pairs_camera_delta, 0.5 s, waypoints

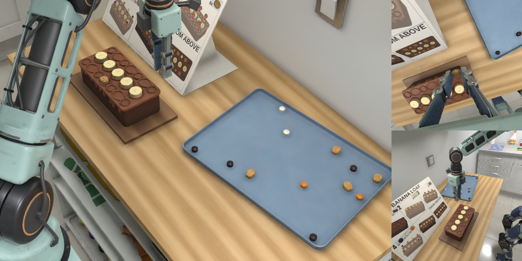R -80 -157 1421, 0 69 72, 51 62 -60, 24. Base. Camera 1066, 0 -69 -72

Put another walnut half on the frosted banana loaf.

position x=-79 y=-35 z=+49 rotation rx=+0.2 ry=-3.6 rz=-4.1 grip=-3 | base forward=+0 left=+0 turn_left=+0.0
